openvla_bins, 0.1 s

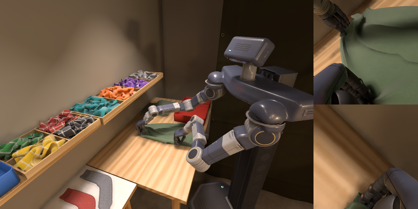R -126 232 1278, 6 89 46, -96 -8 27, 3, tips 15 34 124, 21 52 126, 4 52 127, -13 48 122, -27 49 109. L 171 272 1164, 6 89 45, 92 13 -38, 1, tips 14 -36 125, 21 -52 126, 2 -52 125, -13 -48 122, -29 -50 110. Base. Camera 801, -6 -89 -46

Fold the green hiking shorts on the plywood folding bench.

128 128 128 128 128 128 0 128 128 128 128 128 128 128 128 128 128 128 128 128 128 128 128 125 126 128 129 130 96 127 150 130 128 110 129 128 114 129 129 119 127 129 120 127 128 128 128
